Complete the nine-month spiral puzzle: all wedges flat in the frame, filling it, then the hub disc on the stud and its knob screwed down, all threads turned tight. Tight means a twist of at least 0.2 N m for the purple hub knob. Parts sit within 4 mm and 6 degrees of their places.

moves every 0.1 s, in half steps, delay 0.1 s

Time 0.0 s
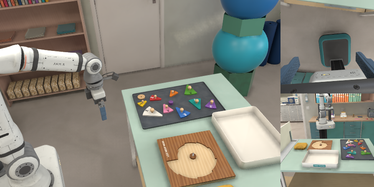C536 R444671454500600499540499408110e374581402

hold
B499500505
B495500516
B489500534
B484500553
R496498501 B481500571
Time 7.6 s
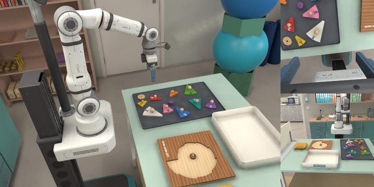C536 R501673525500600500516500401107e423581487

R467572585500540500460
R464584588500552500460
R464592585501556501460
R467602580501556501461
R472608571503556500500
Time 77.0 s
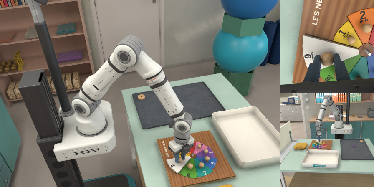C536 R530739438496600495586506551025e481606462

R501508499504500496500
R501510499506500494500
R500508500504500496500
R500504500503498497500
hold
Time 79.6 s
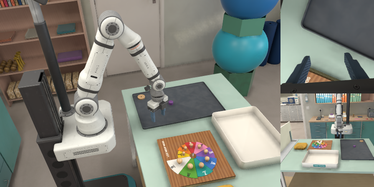C536 R508730507500600499572501569066e462591497

R460502623503484500500
R460500623503486500500
R460500623501486501500
R460500623501486501500
R460502623501486501500
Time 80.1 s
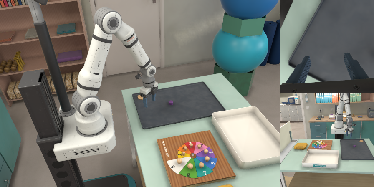C536 R497730540500600499563501578066e457592512

R459502622503486500500
R460510621503488500500
R466530609501492501500
R471552592501494501500
R484558560
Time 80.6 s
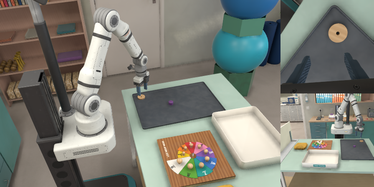C536 R487733571500600499554500584066e454597530

R493550527
R499530507
hold
hold
hold
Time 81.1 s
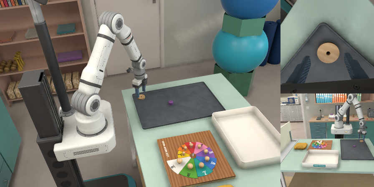C536 R484743579500600500552500585066e457604539

R501514501
R503530503
R501532501
R501526501500500500475
R500516500
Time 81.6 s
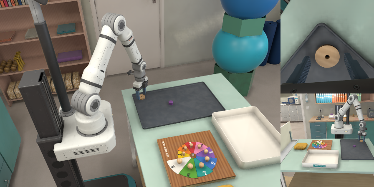C536 R485748579500600500552500585066e459607542

R500508500
hold
hold
hold
hold
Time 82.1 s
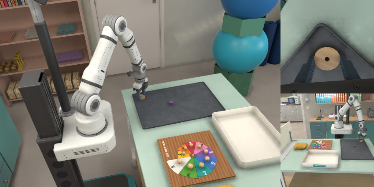C536 R485750579500600500552500585047e460609543

R501470496
R506438489500500500490
R517416463
R530414435
R547438406500502500500
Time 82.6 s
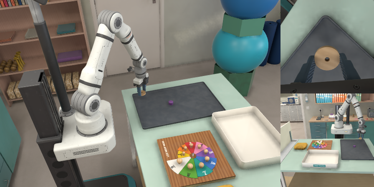C536 R487736574500600500552500585047e457602535

R555470386
R561492378497504500500
R561498375
R561500375499502499500
R561500375500502500500
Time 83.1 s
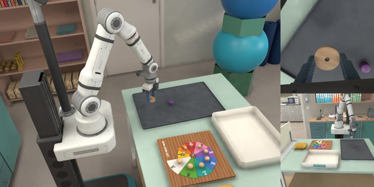C536 R502730543499600500554500584047e460594516

R562500376499504499500
R561502375
R560502376499502499500
R561502375
R564502375497504500500
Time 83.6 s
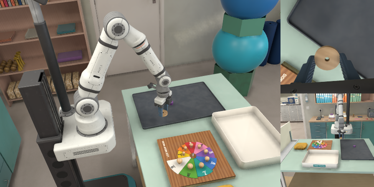C536 R518730510500600501556499583047e467594499

R562502376
R562502376500502500500
R561500375500502500500
R562500374499504499500
R562504376
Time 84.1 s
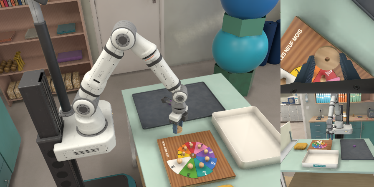C536 R534730477499600501558500581047e476598483

R561512381
R555522389
R539534420
R522540455
R510528484
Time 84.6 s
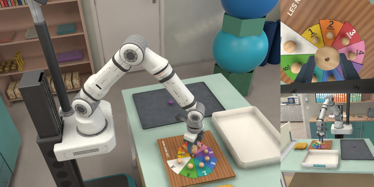C536 R547735450499600501559500581047e486607468

R504510496
R500500500500502500500
hold
hold
hold
R501504501
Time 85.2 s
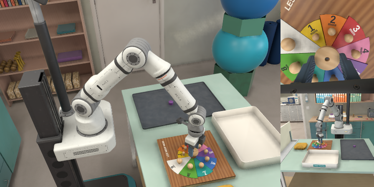C536 R548737449500600500560500580047e488610466

R503510500
R503512500
R500510500
R500510500
R500512500
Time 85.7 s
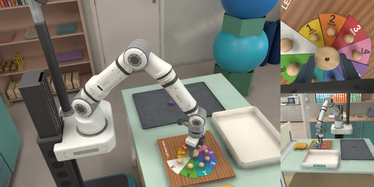C536 R548740449500600500560500580047e489611466

R500512500
R499512499
R499510499
R500508500
R500508500
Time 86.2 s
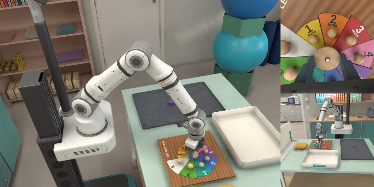C536 R548743449499600500560500580047e491613465

R500506500
R500504500
hold
hold
R499502501500500500510
R499502501500500500508
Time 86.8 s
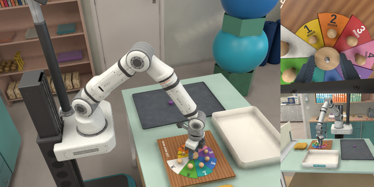C536 R548744449500600500560500580047e492614465

hold
R500500500
R499488501
R499464507
R496442527500500500491
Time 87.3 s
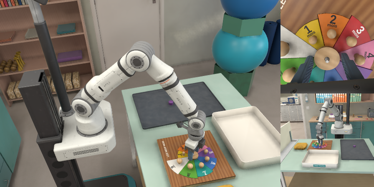C536 R548743449499600500560500580055e491613466

R489434562
R484444596
R483468618
R481490627
R480498629
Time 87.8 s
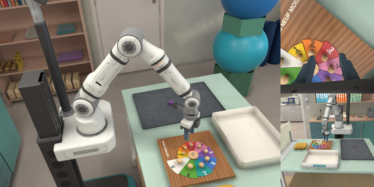C536 R545730471500600500560500580046e483603477

R479500630
R479500630
R479500630
R479500630
R479500630
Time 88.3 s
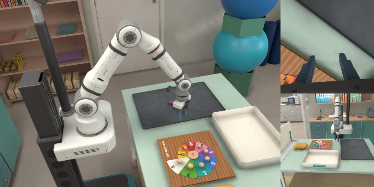C536 R539730506500600500560501580046e480601495

R481500630
R481500630
R480502629
R480510626
R481526619
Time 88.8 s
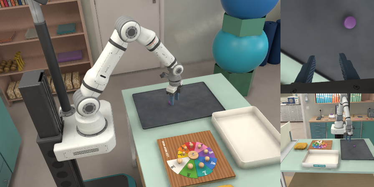C536 R534730541500600500560500580046e478603512

R484542596
R492550557
R497544523
hold
R500504500
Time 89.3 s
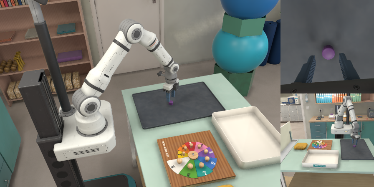C536 R531741558500600500560500580046e481611525

hold
hold
R503518500
R504534501
R503538500
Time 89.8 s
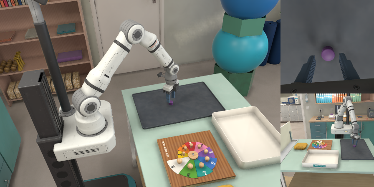C536 R532743558500600500560500580046e482612526

R503530500500500500476
R501520499
R500510500
hold
hold
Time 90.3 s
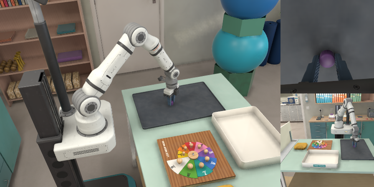C536 R532749559500600500560500580029e485617528

hold
R500472497
R501440487500500500490
R504416462
R511414432
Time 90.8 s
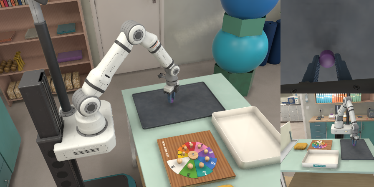C536 R532741557500600500560500580028e482613526

R516438401
R517468380
R520490371
R521498370
R520500368
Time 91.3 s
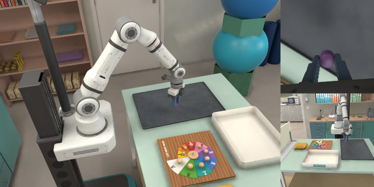C536 R537730528499600501560500580028e478602508

R520500368
R520500368
R520500368
R520500368
R521500367
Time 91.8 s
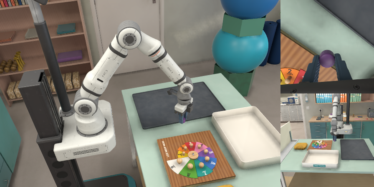C536 R542730492499600501560500580028e480601491

R521502367
R520504368
R520510374
R517520385
R513532418
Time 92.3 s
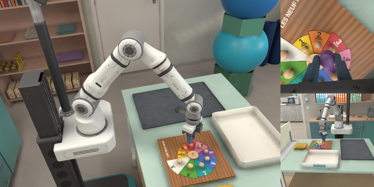C536 R547731457499600501560500580028e484605473

R507538456
R504526484
hold
R500500500
hold
